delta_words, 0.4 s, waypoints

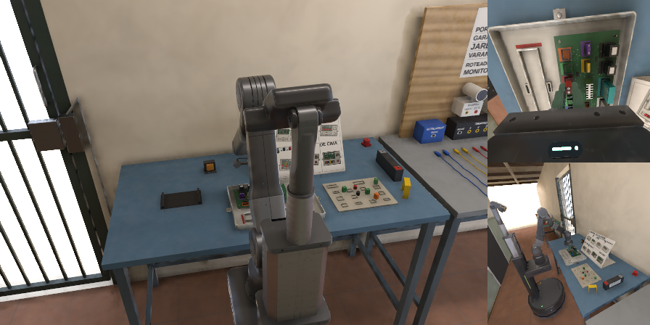R 35 890 1202, 0 100 0, -17 0 99, 12. Base. Camera 1771, -2 53 85, 100 3 0

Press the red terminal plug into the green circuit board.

R down 19 tipaway 0 close 12 B500500500
